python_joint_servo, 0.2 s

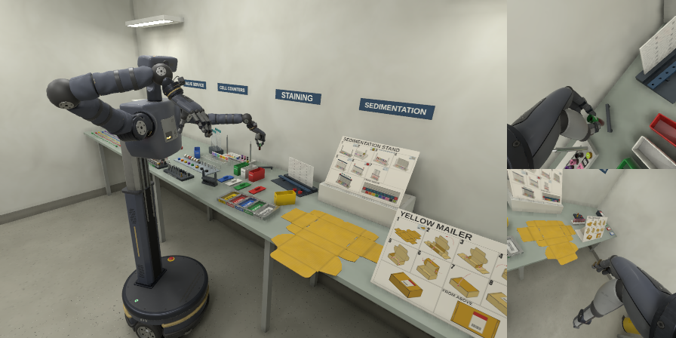R joints 9 120 21 118 109 -69 37, 424 -330 533, 0 0 -100, 100 0 0, 96, tips 15 -12 123, 21 106 124, 4 106 125, -13 107 122, -28 104 102. L joints -25 71 30 88 53 -62 34, 433 675 211, 0 0 -100, -76 -65 0, 4, tips 16 -33 125, 16 -58 125, 7 -45 63, -10 -43 56, -22 -42 51. Torso joints 813. Base. Camera 889 -1244 777, -24 90 -36, 97 26 2
right.servo_j([0.156, 2.098, 0.359, 2.063, 1.910, -1.201, 0.650])
right.gripper.move(0.096)
right.move_thumb(0.015, -0.012, 0.123)
right.move_index(0.021, 0.106, 0.124)
right.move_middle(0.004, 0.106, 0.125)
right.move_ring(-0.013, 0.107, 0.122)
right.move_little(-0.028, 0.104, 0.102)
left.servo_j([-0.430, 1.235, 0.519, 1.539, 0.919, -1.074, 0.595])
left.gripper.move(0.004)
left.move_thumb(0.016, -0.033, 0.125)
left.move_index(0.016, -0.058, 0.125)
left.move_middle(0.007, -0.045, 0.063)
left.move_ring(-0.010, -0.043, 0.056)
left.move_little(-0.022, -0.042, 0.051)
torso.move(0.813)
base.move(0.000, 0.000, 0.000)

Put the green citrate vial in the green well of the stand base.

left.servo_j([-0.442, 1.223, 0.542, 1.546, 0.913, -1.083, 0.589])
left.gripper.move(0.000)
left.move_thumb(0.017, -0.045, 0.121)
left.move_index(0.018, -0.048, 0.122)
left.move_little(-0.021, -0.042, 0.051)
